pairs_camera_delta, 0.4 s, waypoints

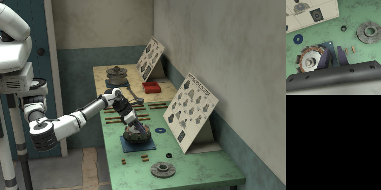R -1 164 1540, 58 72 38, 13 38 -92, 24. Base. Camera 848, -1 -93 -38

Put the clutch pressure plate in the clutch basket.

position x=+71 y=+66 z=-112 rotation rx=+0.2 ry=+14.9 rz=+6.0 grip=+39 | base forward=+0 left=+0 turn_left=+0.0
